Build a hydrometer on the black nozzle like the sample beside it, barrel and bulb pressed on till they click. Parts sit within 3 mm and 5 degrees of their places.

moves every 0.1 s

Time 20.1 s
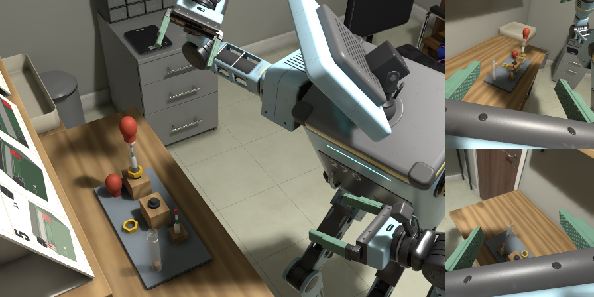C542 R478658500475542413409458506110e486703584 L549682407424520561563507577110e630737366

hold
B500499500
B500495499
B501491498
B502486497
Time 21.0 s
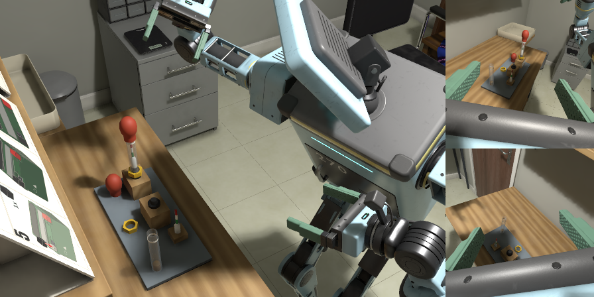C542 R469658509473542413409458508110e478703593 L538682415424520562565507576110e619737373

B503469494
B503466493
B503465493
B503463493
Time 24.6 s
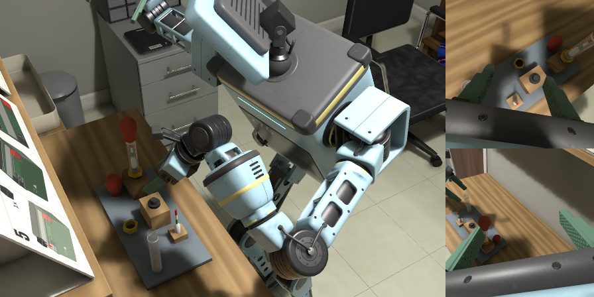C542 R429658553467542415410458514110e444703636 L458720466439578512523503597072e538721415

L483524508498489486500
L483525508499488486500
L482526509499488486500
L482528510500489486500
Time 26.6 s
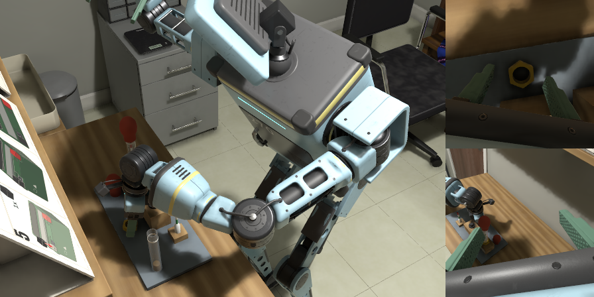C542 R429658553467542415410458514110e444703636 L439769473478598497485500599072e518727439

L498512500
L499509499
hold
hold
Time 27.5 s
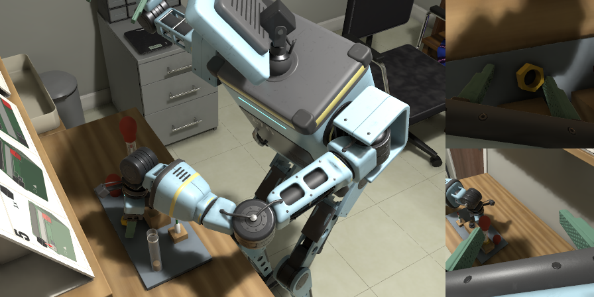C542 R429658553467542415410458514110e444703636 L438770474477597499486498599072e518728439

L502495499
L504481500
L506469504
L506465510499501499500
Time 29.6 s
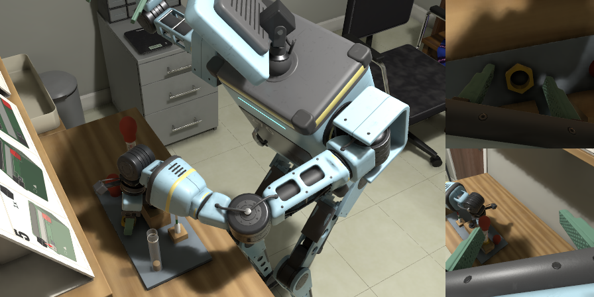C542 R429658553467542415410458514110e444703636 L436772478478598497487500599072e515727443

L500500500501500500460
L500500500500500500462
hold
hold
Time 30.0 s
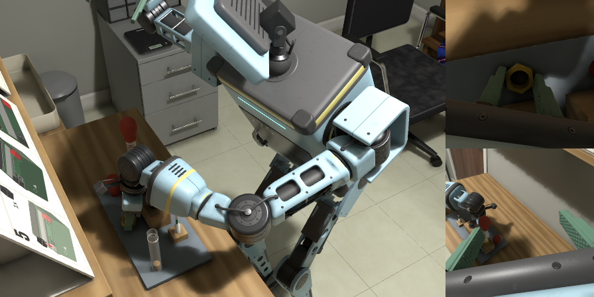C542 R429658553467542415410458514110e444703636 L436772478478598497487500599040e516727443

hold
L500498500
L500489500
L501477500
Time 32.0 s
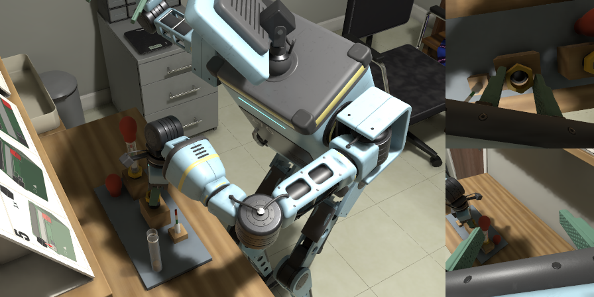C542 R429658553467542415410458514110e444703636 L454753482478598497484499599040e520716431

L500510500
L500509500
L500507500
hold
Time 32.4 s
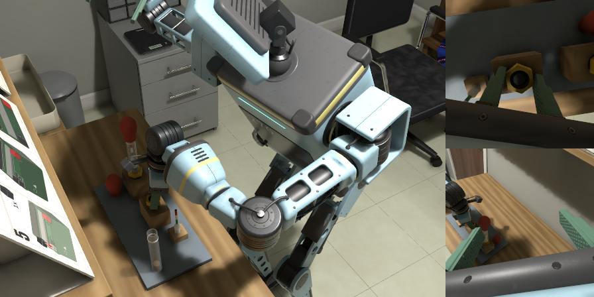C542 R429658553467542415410458514110e444703636 L454756482478598497484500599040e520718431

L500501500
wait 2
L500500500500500499512
hold
L500500500500500500500
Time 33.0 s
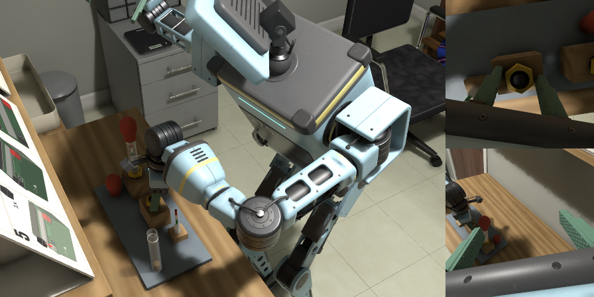C542 R429658553467542415410458514110e444703636 L454756482479598497484500599052e520718432

hold
L502493500
L505480500500500501500
L512472491499501505500
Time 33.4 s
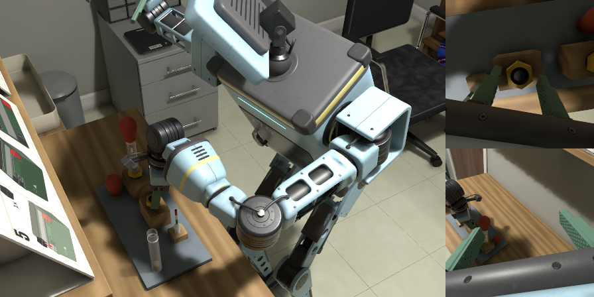C542 R429658553467542415410458514110e444703636 L455752482478598497484499599052e520716431

L521471477498502511500
L525476466498503515500
L523483460498504518500
L519491459498504518500
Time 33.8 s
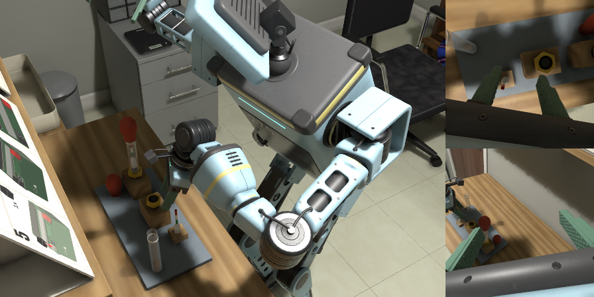C542 R429658553467542415410458514110e444703636 L465742469458590495488500599052e535715415

L514496459499504518500
L509502459499504518500
L504509457499503519500
L495518462499503518500
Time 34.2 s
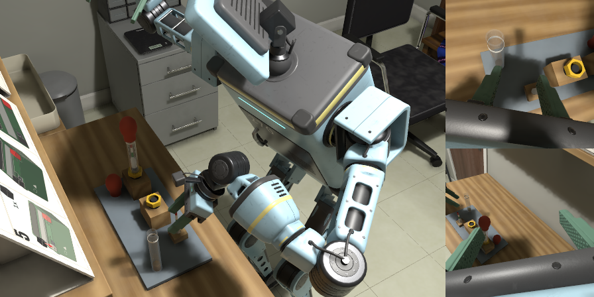C542 R429658553467542415410458514110e444703636 L469742451434575496494499600052e561722404

L485528470500504518500
L477530480500503515500
L474525492500502511500
L475518499500501507500
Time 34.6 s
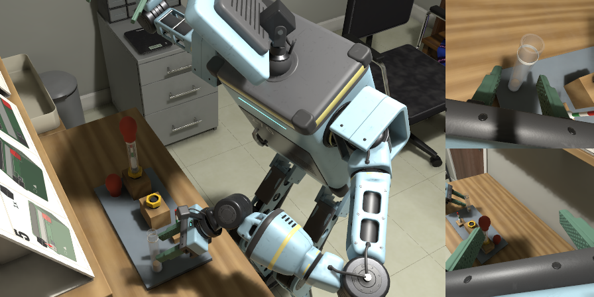C542 R429658553467542415410458514110e444703636 L461754441419559499499499600052e572734405

L479514501e487508506
L487509501
hold
hold
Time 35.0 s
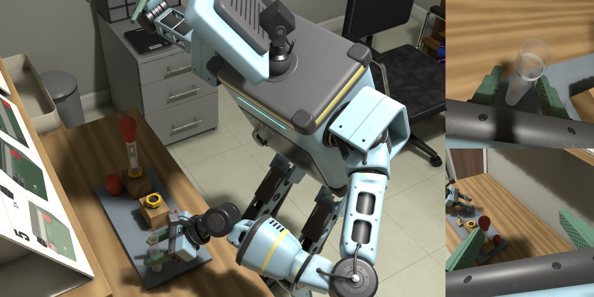C542 R429658553467542415410458514110e444703636 L455758442418557500499499600052e568736407

hold
hold
L500500500500500500460
L500500500500500500460
L500500500500500500460
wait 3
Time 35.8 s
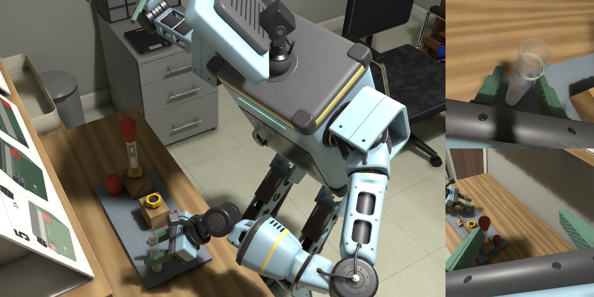C542 R429658553467542415410458514110e444703636 L455758442417557500499499600040e568736407

L500500500500500500460
hold
L500498500
L500490500
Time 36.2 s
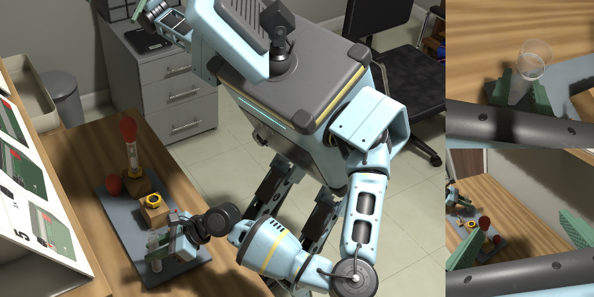C542 R429658553467542415410458514110e444703636 L455758442418557500499499600024e568736407

L500480500
L499472502
L498467507
L494469521500501499500e478485501
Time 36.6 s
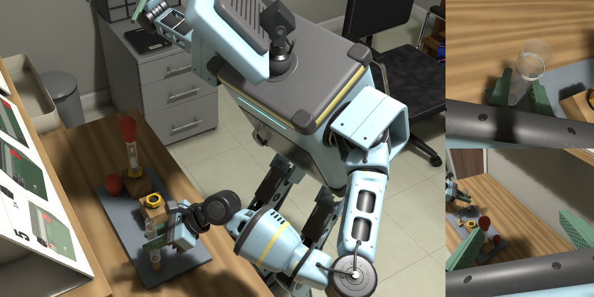C542 R429658553467542415410458514110e444703636 L455746443417556500499499600024e565731405

L491475536500501498500e466487506
L490480544499503495500e459487511
L491483547499506492500e457483514
L492486547500508490500e459481516
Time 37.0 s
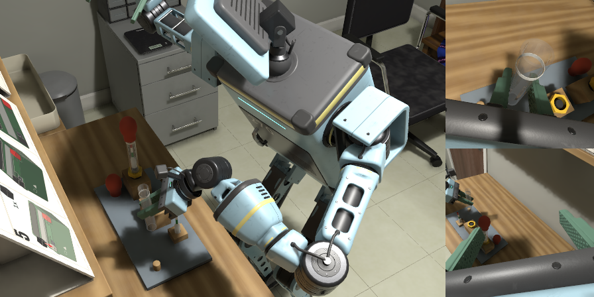C542 R429658553467542415410458514110e444703636 L451737460422562503504500600024e549725409

L494490548499508489500e459481519
L496494545499508490500e463485522
L497500540499506492500e471490520
L498507526500504495500
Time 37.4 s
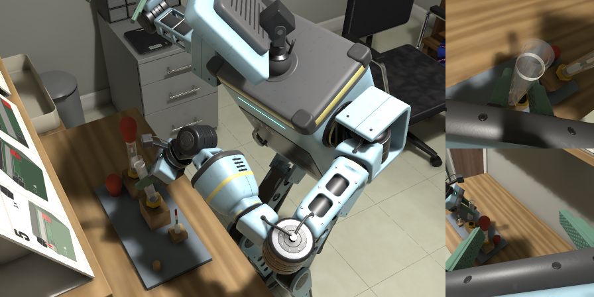C542 R429658553467542415410458514110e444703636 L448734480433573510515500599024e533718418

L499513512500503497500
L500510503
L500503500500500500500
hold
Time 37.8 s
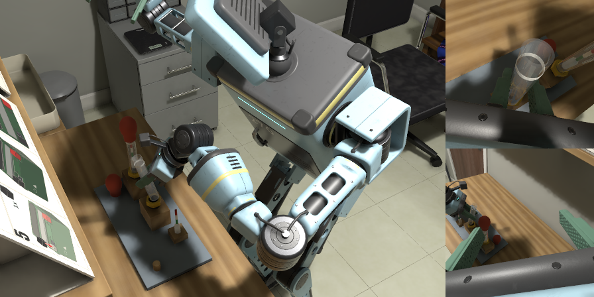C542 R429658553467542415410458514110e444703636 L448738483435575512517499598024e531719420

hold
L500501500
L500502501500499500500
L500504501
L500504501
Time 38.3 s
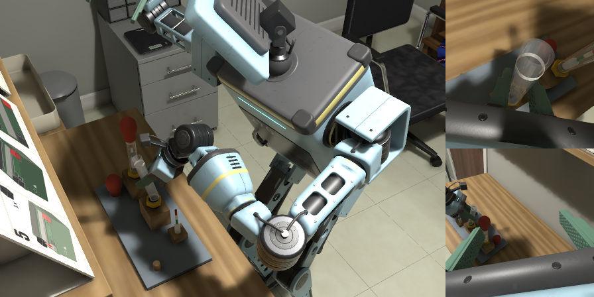C542 R429658553467542415410458514110e444703636 L448739483435575511516499599024e531720420

L498503501
L496502501
L496501500501500501500
L499500500501500504500
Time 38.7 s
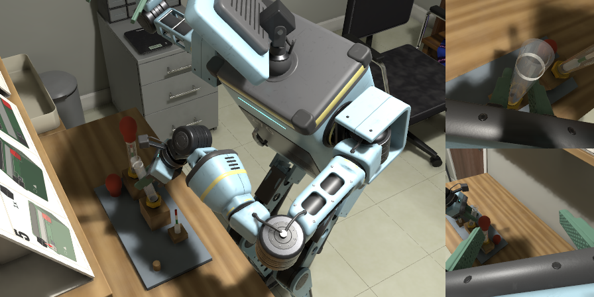C542 R429658553467542415410458514110e444703636 L447740484434575512517499599024e531721421

L502500499501500507500
L504499499501500509500
L505499499502500509500
L504499500502500508500
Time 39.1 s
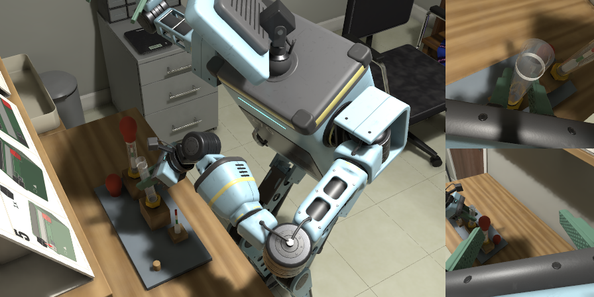C542 R429658553467542415410458514110e444703636 L448740483426566513517499599024e535725418

L504499499501500507500
L504499499501500506500
L504500499501500506500
L504501499501500505500
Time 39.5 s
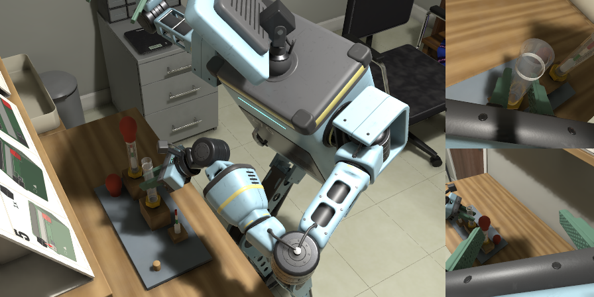C542 R429658553467542415410458514110e444703636 L450739483420558514517499599024e539729417

L502502499
L500504500
L500506500
L500507500
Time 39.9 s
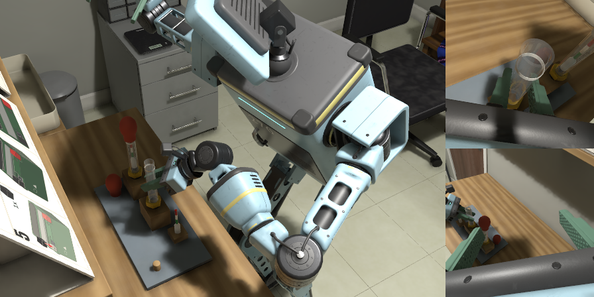C542 R429658553467542415410458514110e444703636 L451740483418556514517499599024e541731416

L500508500
L500509500
L500511500
L499513500
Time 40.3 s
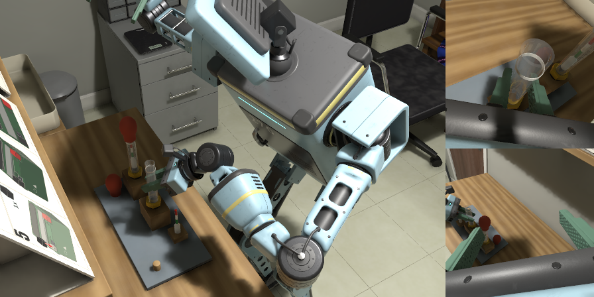C542 R429658553467542415410458514110e444703636 L451741483418555514517500599024e541732416

L499515500
L499514500
L499516500e502504500
L499519500
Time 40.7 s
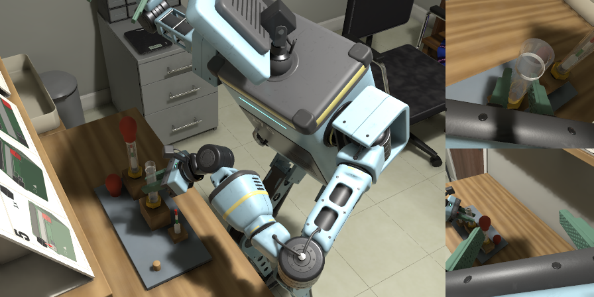C542 R430658553467542415410458514110e444703636 L451742483417555514517500599024e542732416

L499521500
L499501500500500498500
hold
hold
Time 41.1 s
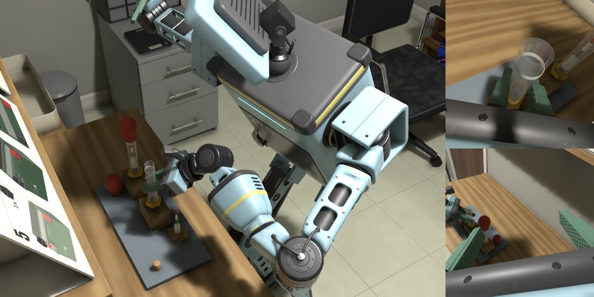C542 R429659553467542415410458514110e444703636 L450742483418555514517499599024e541732416

hold
hold
hold
L500501500500500499500
hold
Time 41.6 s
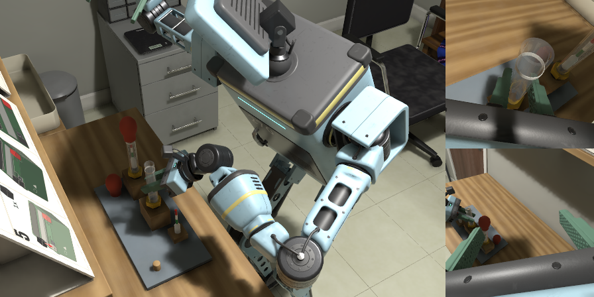C542 R429658553467542415410458514110e444703636 L451742483418556514517499599024e541732417

hold
L501501500500500499518
hold
L500501500
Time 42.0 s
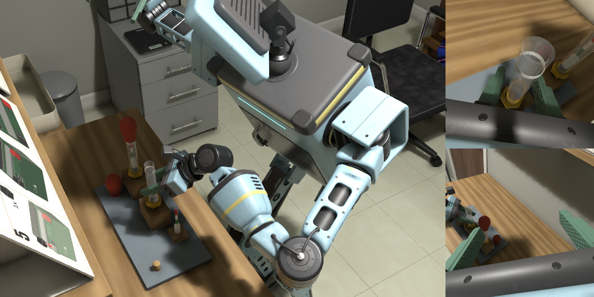C542 R429658553467542415410458514110e444703636 L451742483419556514517499599042e541732417

hold
L505496499
L514490497
L525485493
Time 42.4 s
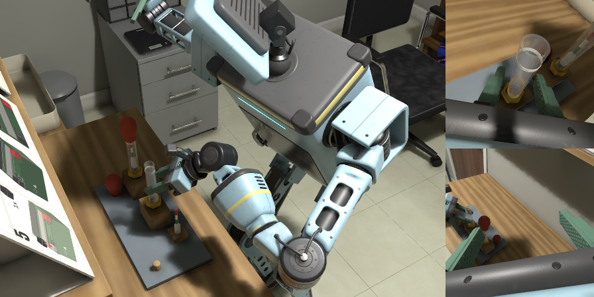C542 R429658553467542415410458514110e444703636 L455740482419556514517499599042e543731415

L533483487500501499500
L537489480500504498500e536487476
L537499473499507498500e550487473
L532511470499509497500
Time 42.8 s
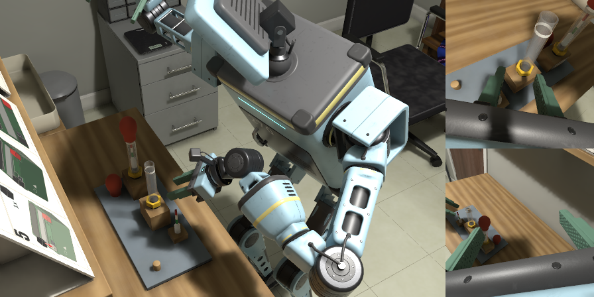C542 R429658553467542415410458514110e444703636 L471737472421558520524500597042e558726406

L523522471499510497500
L509525480500508497500
L494523494500504498500
L486517504500502499500
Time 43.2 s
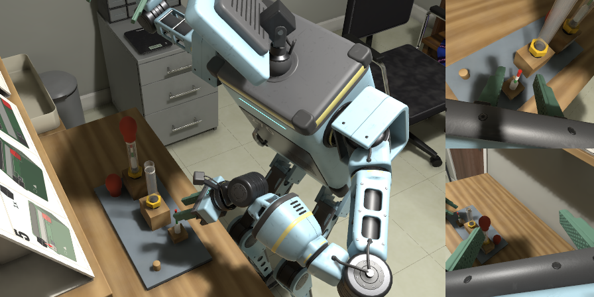C542 R429658553467542415410458514110e444703636 L473747466425561527533499594042e572728403

L486512505
L490508503
hold
hold
hold
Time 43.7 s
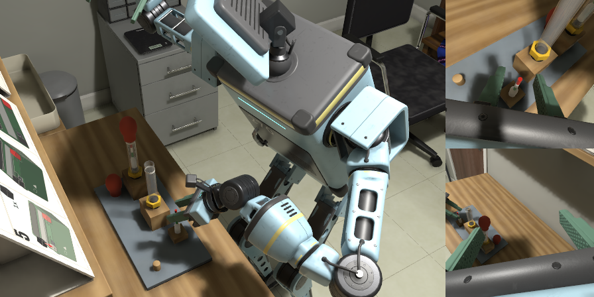C542 R429658553467542415410458514110e444703636 L469749467426561527533499594042e568730404

L500500500499500500460
L500500500500500500460
L500500501500500500460
L500500500
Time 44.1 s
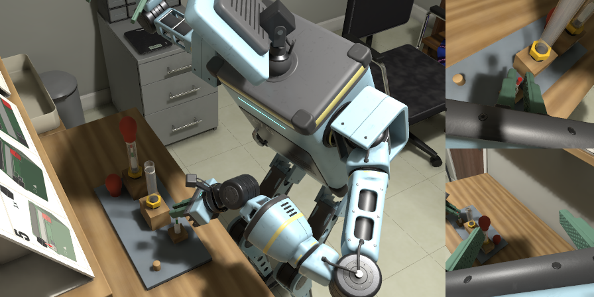C542 R429658553467542415410458514110e444703636 L469749468426561527533500594006e568730404

hold
hold
L500494500
L500482500e497487496
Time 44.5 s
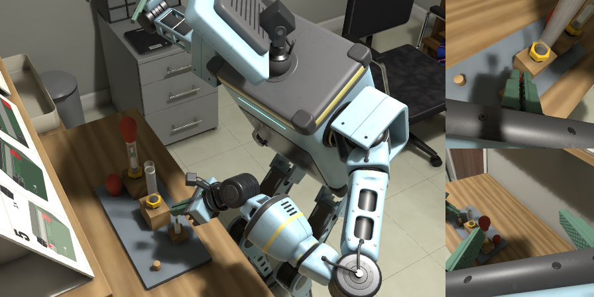C542 R429658553467542415410458514110e444703636 L469747467426561527533500594004e568730404

L500467500e492479496
L499455501e488473496
L497449503500498500500e482470498
L494447504500496500500e478467500
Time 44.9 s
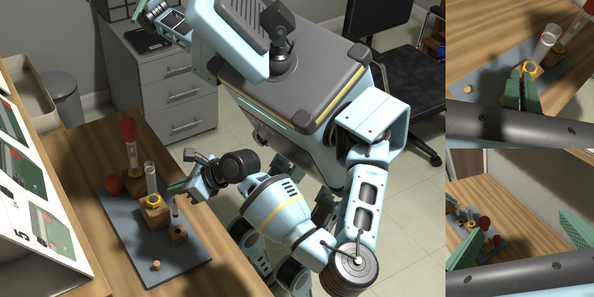C542 R429659553467542415410458514110e444703636 L469727468425561525531500595004e563719402

L491447506500495500500e475466503
R500500500 L490447508500494500500e472465507
L488449510500493500500e470464511
L485451512500493500500e470464514
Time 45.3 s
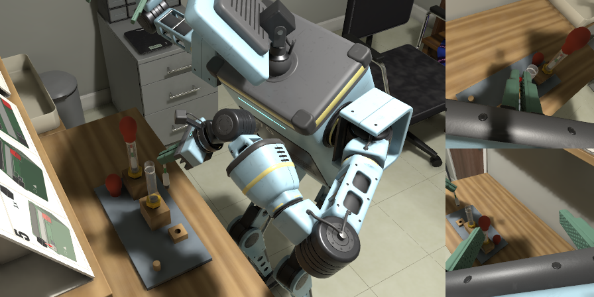C542 R429659553467542415410458514110e444703636 L464705472423561518523499597004e551703405

L481457517500494500500e467465520
L476468523500495500500e466472523
L478485522e473483520
L485502515500499501500
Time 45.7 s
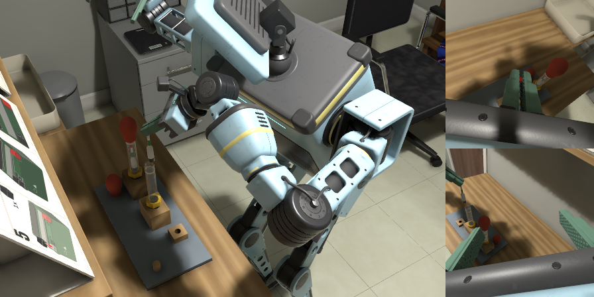C542 R429659553467542415410458514110e444703636 L455694481423562514517499599004e537691414

L493509506
L499506502
hold
hold
hold
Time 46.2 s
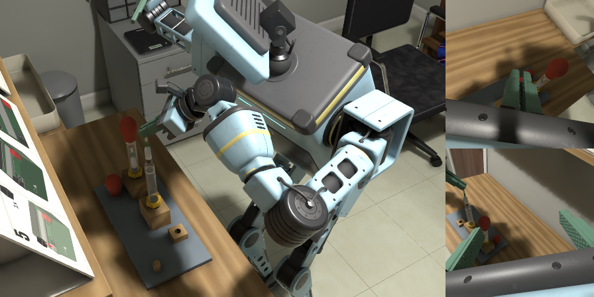C542 R429659553467542415410458514110e444703636 L454696482422561514517499599004e536692415

L499508501
L498517502
L498526502
L499533501
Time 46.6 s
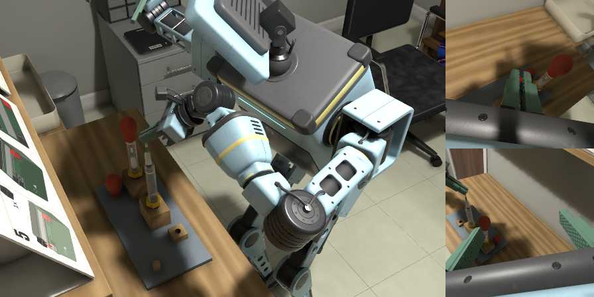C542 R429659553467542415410458514110e444703636 L453703483422561514517499599004e535697415

L500536500
L500534500
L500527500
L500518500
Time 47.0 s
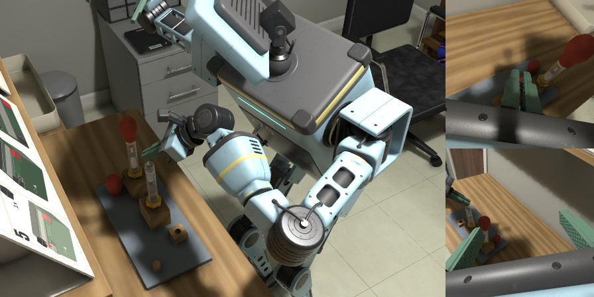C542 R429659553467542415410458514110e444703636 L453717483422561514517499599004e536706414

L500509500
hold
hold
hold
hold
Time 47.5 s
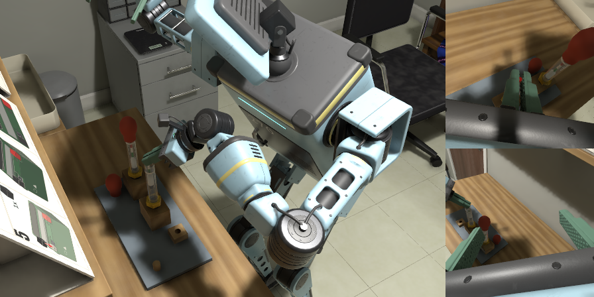C542 R429659553467542415410458514110e444703636 L453719483422561514517499599004e537708414

R499506489502503499490 L500500500501500500540
R497513478505507497500 L502499499501500500540
R494522471508510495500 L509496496500500500540
R491528469509512493500 L516495492500500500536e512494492
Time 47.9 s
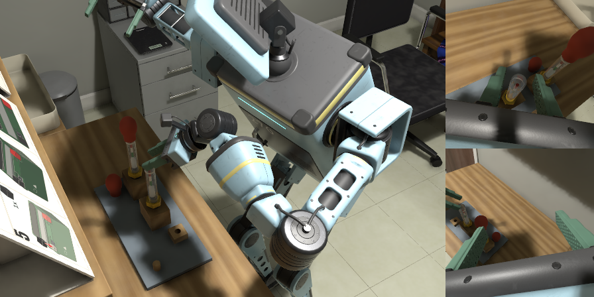C542 R427666543460551424410462521100e444697635 L456718481422561514517499599047e538708413

R489530472509514493500 L521503483500496501500e522501485
R488531477510514493500 L524514474500492502500e529511483
R488531480509513492500 L522524469500490503500e532519485
R487531482509513492500 L518527467500489503500
